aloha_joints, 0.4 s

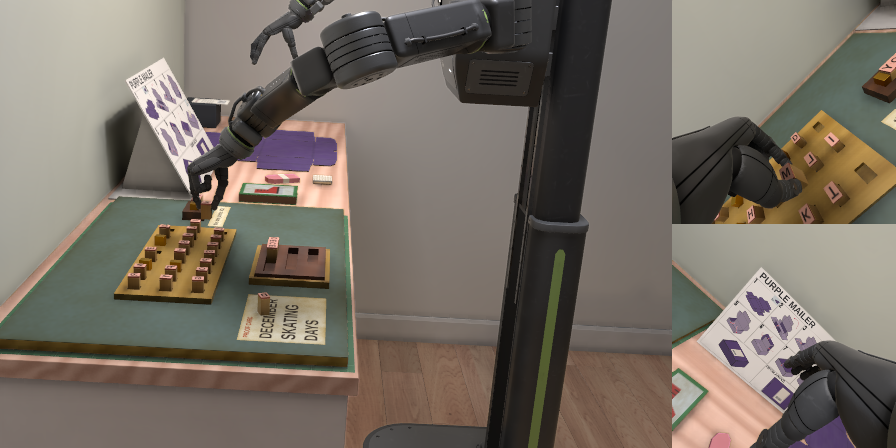R joints -15 133 -7 122 78 -22 59, 475 -352 1100, 0 0 -100, 100 0 0, 81, tips 13 -10 103, 18 89 104, 3 90 105, -11 90 102, -24 88 86. L joints 82 43 -113 100 37 -50 81, 560 171 903, 0 0 -100, -100 6 0, 6, tips 13 -26 104, 13 -52 106, 6 -37 54, -8 -33 48, -18 -34 43. Torso joints 798. Base. Camera 359 1654 1343, -2 -95 -30, -100 0 6
[1.439, 0.749, -1.972, 1.741, 0.640, -0.869, 1.420, 0.07, 0.013, -0.026, 0.104, 0.013, -0.052, 0.106, 0.006, -0.037, 0.054, -0.008, -0.033, 0.048, -0.018, -0.034, 0.043, -0.255, 2.314, -0.115, 2.122, 1.362, -0.379, 1.031, 1.00, 0.013, -0.010, 0.103, 0.018, 0.089, 0.104, 0.003, 0.090, 0.105, -0.011, 0.090, 0.102, -0.024, 0.088, 0.086, 0.798, 0.000, 0.000, 0.000]

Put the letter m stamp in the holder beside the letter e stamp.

[1.421, 1.103, -2.031, 2.099, 0.446, -0.915, 1.487, 0.00, 0.014, -0.038, 0.101, 0.015, -0.040, 0.102, 0.006, -0.038, 0.053, -0.008, -0.035, 0.047, -0.018, -0.034, 0.043, -0.255, 2.317, -0.115, 2.121, 1.366, -0.379, 1.029, 1.00, 0.013, -0.010, 0.103, 0.018, 0.089, 0.104, 0.003, 0.090, 0.105, -0.011, 0.090, 0.102, -0.024, 0.088, 0.086, 0.797, 0.000, 0.000, 0.000]
